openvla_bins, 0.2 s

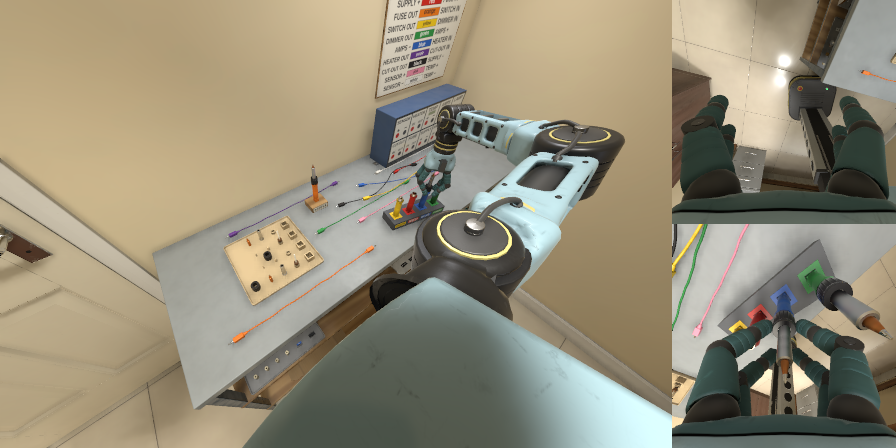R 306 -115 734, -2 72 69, 98 15 -13, 22, tips 19 -19 131, 19 20 132, -19 14 131, -19 -14 131. L -433 249 171, 0 65 76, 62 -60 51, 112, tips 19 66 131, 19 -66 131, -19 -66 131, -19 66 131. Base. Head -52 50. Camera 619, 0 -65 -76

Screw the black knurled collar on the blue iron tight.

128 128 128 128 130 130 6 128 145 122 128 106 118 128 111 118 128 144 118 128 128 128 128 128 128 255 128 128 128 128 128 128 128 128 128 128 128 128 128 128 128 128 128
